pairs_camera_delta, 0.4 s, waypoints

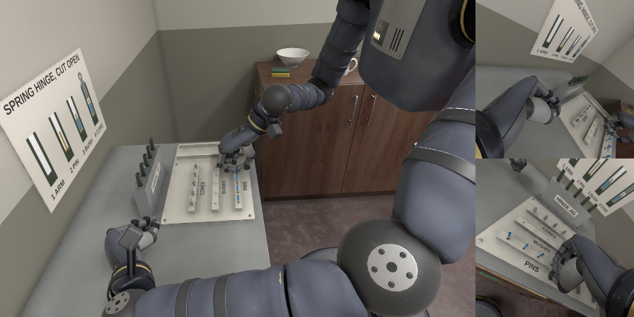R -6 36 781, 3 82 58, -100 5 -2, 0, tips 18 39 104, 19 53 108, 7 44 72, -10 40 64, -21 39 58. L -170 126 576, 32 -24 91, 94 17 -29, 0, tips 14 -39 123, 22 -48 125, 4 -49 125, -12 -51 122, -28 -53 110. Base. Camera 499, -3 -81 -58

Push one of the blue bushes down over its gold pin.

R: position x=+0 y=+0 z=+0 rotation rx=+0.1 ry=-0.2 rz=+0.2 thumb thumb_x=-1 thumb_y=-2 thumb_z=+3 index index_x=+0 index_y=+0 index_z=+0 middle middle_x=+0 middle_y=+0 middle_z=+0 ring ring_x=+0 ring_y=+0 ring_z=+1 little little_x=+1 little_y=+0 little_z=+1 | L: position x=+0 y=+0 z=+0 rotation rx=+0.0 ry=-0.2 rz=-0.2 thumb thumb_x=+1 thumb_y=-3 thumb_z=+0 index index_x=+1 index_y=-2 index_z=+0 middle middle_x=+0 middle_y=+0 middle_z=-1 ring ring_x=+0 ring_y=+0 ring_z=+0 little little_x=+0 little_y=+0 little_z=+0 | base forward=+0 left=+0 turn_left=+0.0
